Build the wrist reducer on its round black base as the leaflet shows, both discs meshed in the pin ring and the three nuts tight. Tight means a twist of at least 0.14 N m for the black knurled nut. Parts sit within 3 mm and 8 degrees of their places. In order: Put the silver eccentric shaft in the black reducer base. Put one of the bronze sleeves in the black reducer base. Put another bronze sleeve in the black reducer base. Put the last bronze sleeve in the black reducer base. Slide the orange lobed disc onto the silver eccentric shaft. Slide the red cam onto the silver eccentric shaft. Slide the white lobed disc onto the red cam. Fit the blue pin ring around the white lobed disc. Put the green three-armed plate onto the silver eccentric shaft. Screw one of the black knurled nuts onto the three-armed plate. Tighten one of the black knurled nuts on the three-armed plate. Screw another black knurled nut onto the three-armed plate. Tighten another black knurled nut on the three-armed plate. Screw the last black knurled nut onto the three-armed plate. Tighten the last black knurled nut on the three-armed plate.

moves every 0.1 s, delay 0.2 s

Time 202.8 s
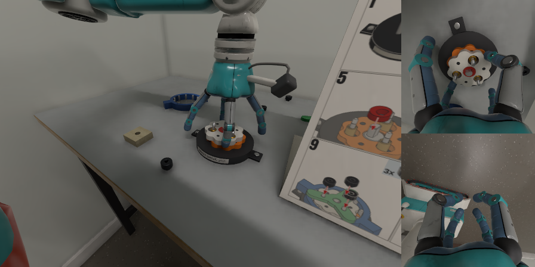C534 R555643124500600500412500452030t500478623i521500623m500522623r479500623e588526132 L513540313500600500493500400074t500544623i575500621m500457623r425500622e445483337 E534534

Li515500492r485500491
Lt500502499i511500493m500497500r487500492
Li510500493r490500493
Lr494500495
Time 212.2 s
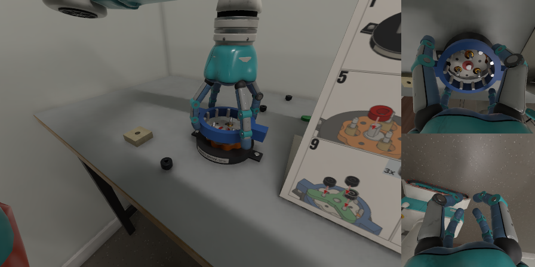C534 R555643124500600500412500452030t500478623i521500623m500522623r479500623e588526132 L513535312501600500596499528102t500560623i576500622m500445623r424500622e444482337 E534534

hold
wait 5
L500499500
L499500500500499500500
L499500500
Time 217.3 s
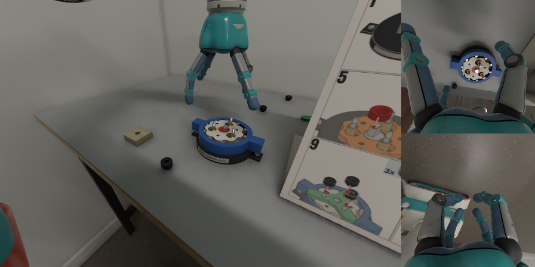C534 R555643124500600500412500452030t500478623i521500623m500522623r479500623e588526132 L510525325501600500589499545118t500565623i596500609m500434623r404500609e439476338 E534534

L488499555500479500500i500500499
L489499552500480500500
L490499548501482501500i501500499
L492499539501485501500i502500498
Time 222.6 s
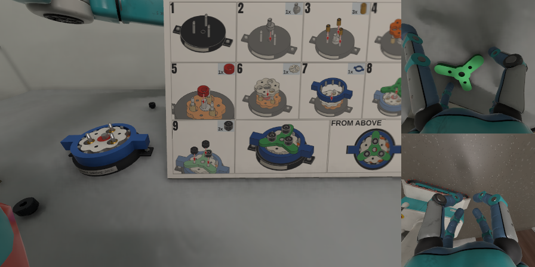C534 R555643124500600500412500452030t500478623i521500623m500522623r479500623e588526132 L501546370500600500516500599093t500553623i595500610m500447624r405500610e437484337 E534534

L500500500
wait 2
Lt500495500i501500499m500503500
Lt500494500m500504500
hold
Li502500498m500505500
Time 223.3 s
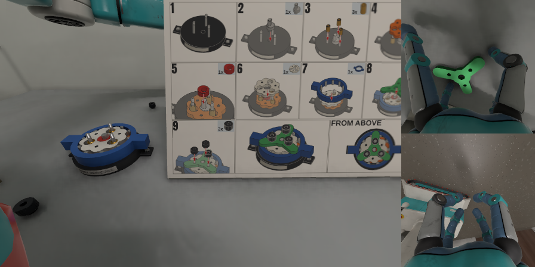C534 R555643124500600500412500452030t500478623i521500623m500522623r479500623e588526132 L501547370500600500516500599092t500553623i595500610m500447623r405500610e437485337 E534534

Lm500505500
Lm500505500
Lt500498500m500505500
Lt500497500m500505500
Lt500497500m500505500
Lt500496500m500505500
Lt500496500m500505500
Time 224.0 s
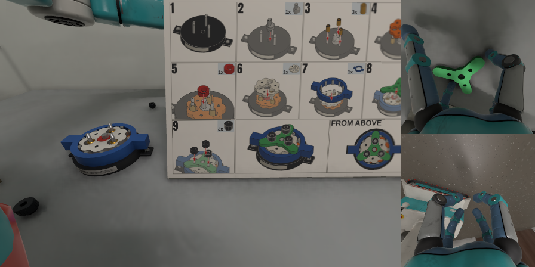C534 R555643124500600500412500452030t500478623i521500623m500522623r479500623e588526132 L501547370500600500516500599080t500547623i594500611m500454623r405500610e437485337 E534534

Lt500495500m500505500
Lt500495500m500505500
Lt500495500m500505500
Lt500495500m500505500
Lt500497499r499500499
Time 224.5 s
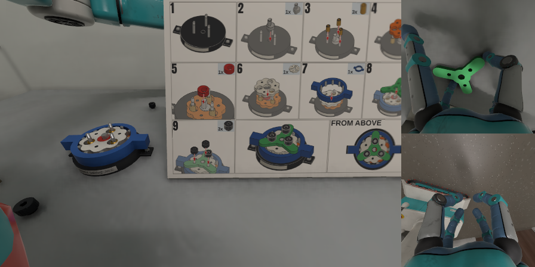C534 R555643124500600500412500452030t500478623i521500623m500522623r479500623e588526132 L501547370500600500516500599071t500542623i594500611m500458623r405500610e437485337 E534534

Lt500491498i500500499m500513498r501500501
Lt500486497i497500502m500521495r504500503
Lt500486497i495500504m500522495r506500505
Lt500485497i496500503m500523494r506500504
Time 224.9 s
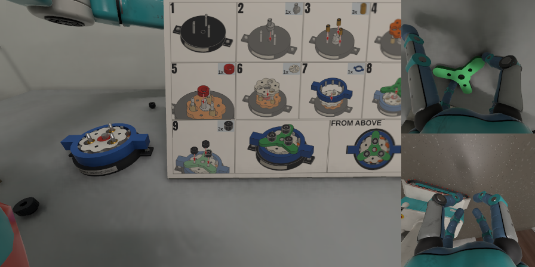C534 R555643124500600500412500452030t500478623i521500623m500522623r479500623e588526132 L501547370500600500516500599068t500540623i594500611m500459623r405500610e437485337 E534534

Li497500502r505500504
Li498500501r506500504
Lr506500504
L500499500i501500499r503500502
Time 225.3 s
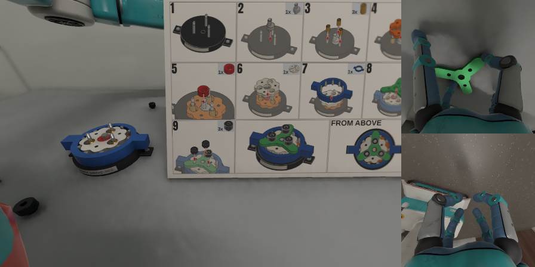C534 R555643124500600500412500452030t500478623i521500623m500522623r479500623e588526132 L501547370500600500516500599066t500540623i586500617m500460623r412500615e437485337 E534534

L500492500r503500502
L500484500
L500472499
L500465499
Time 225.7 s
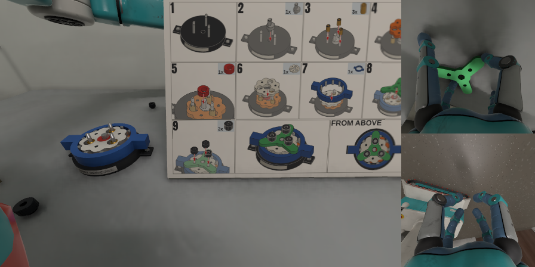C534 R555643124500600500412500452030t500478623i521500623m500522623r479500623e588526132 L501546370500600500516500599066t500540623i581500620m500460623r417500618e437484337 E534534

L500462500
L500465500
L500473499
L500482499
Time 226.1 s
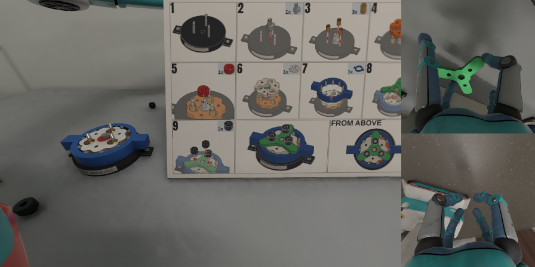C534 R555643124500600500412500452030t500478623i521500623m500522623r479500623e588526132 L501533370500600500516500599066t500540623i581500620m500460623r418500620e436478338 E534534

L500490500
hold
hold
hold
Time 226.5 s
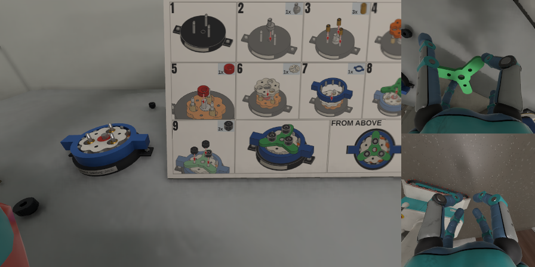C534 R555643124500600500412500452030t500478623i521500623m500522623r479500623e588526132 L501525370500600500516500599066t500540623i581500620m500460623r418500620e436474338 E534534

B498500505
B493500518
L498498498 B487500536
L496497498 B482500549
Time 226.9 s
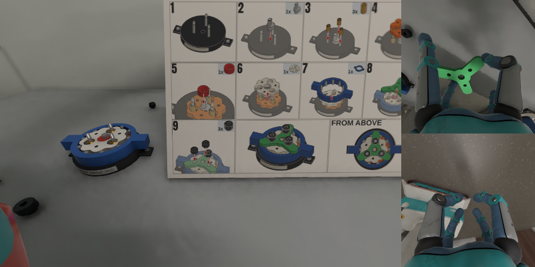C534 R554643124500600500412500452030t500478623i521500623m500522623r479500623e588526131 L501525370500600500516500599066t500540623i581500620m500460623r418500620e436474338 E534534

R500499500 B479502556
B479503559
B482504555
B488505543
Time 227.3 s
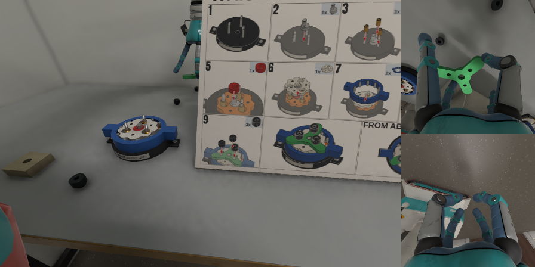C534 R555643124500600500412500452030t500478623i521500623m500522623r479500623e588526132 L501525370500600500516500599066t500540623i581500620m500460623r418500620e435474338 E534534

hold
hold
R499499499 L503499500
hold
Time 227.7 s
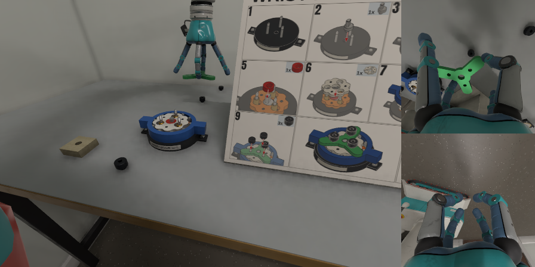C534 R555643124500600500412500452030t500478623i521500623m500522623r479500623e588526132 L501525370500600500516500599066t500539623i581500620m500460623r418500620e436474339 E534534

R499499499
hold
L500499500
hold
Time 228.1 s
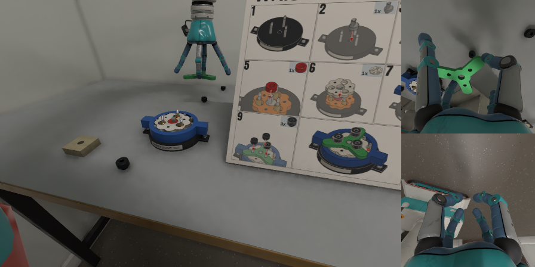C534 R555643124500600500412500452030t500478623i521500623m500522623r479500623e588526132 L501525370500600500516500599066t500539623i581500620m500460623r418500620e436474339 E534534

hold
hold
L499504496 B500500500
L496509490
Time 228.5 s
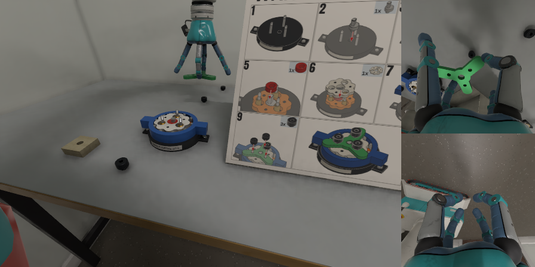C534 R555643124500600500412500452030t500478623i521500623m500522623r479500623e588526132 L501525370500600500516500599066t500539623i581500620m500460623r418500620e436474338 E534534

L492507478500501500500
L488501464500502500500
L485498453500502500500
L483499447499502501500
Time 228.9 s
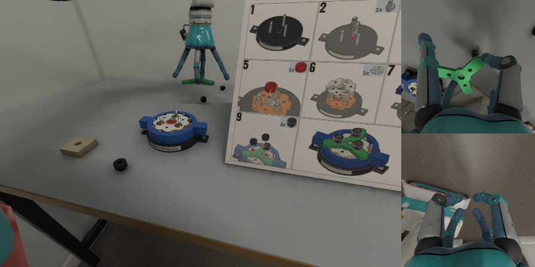C534 R555643124500600500412500452030t500478623i521500623m500522623r479500623e588526131 L500528365500600500517500599066t500540623i581500620m500460623r418500620e432475338 E534534

L482499444499502501500
L482499444499502500500
L484500452499502500500
L488501463499502501500
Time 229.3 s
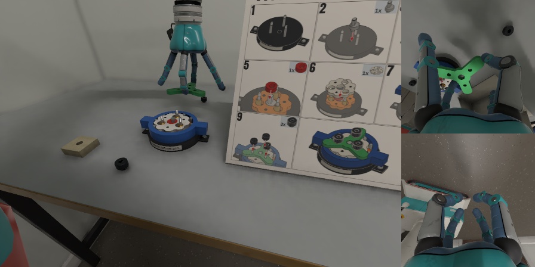C534 R555643124500600500412500452030t500478623i521500623m500522623r479500623e588526132 L493528343499600500520500598066t500540623i581500620m500460623r418500620e420474336 E534534

L492505477
L496508488499501500500
L498506495
hold
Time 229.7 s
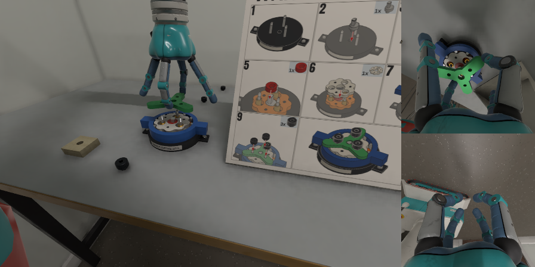C534 R555643124500600500412500452030t500478623i521500623m500522623r479500623e588526132 L487529327499600500522500597066t500539623i581500620m500460623r418500620e415475335 E534534

hold
hold
hold
hold
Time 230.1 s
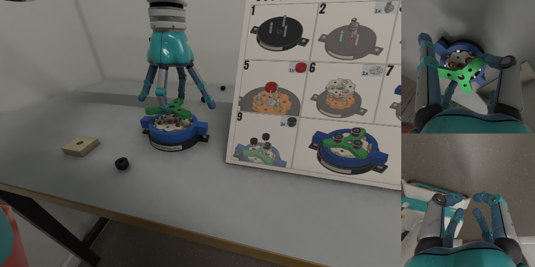C534 R555643124500600500412500452030t500478623i521500623m500522623r479500623e588526132 L487531325499600499523501597066t500539623i581500620m500460623r418500620e415476335 E534534

hold
L501501499
L501504499
L500505500
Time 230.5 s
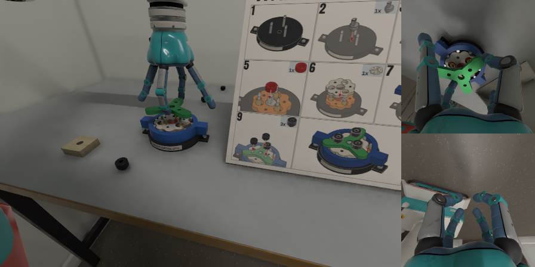C534 R555643124500600500412500452030t500478623i521500623m500522623r479500623e588526132 L487531325499600499523501597066t500539623i581500620m500460623r418500620e415476335 E534534

L500504500
L500502499
L500502499
hold
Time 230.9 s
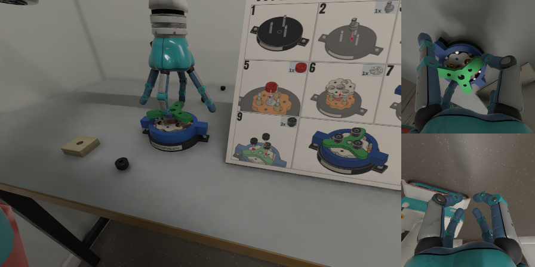C534 R555643124500600500412500452030t500478623i521500623m500522623r479500623e588526132 L487533325499600499523501597066t500539623i581500620m500460623r418500620e415477335 E534534

hold
hold
hold
hold
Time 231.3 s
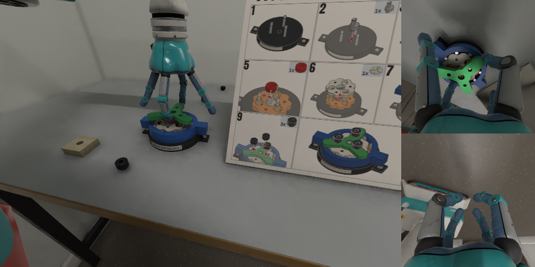C534 R555643124500600500412500452030t500478623i521500623m500522623r479500623e588526132 L487534325499600499523501597066t500539623i581500620m500460623r418500620e415477335 E534534

hold
hold
L500500500
L500502500
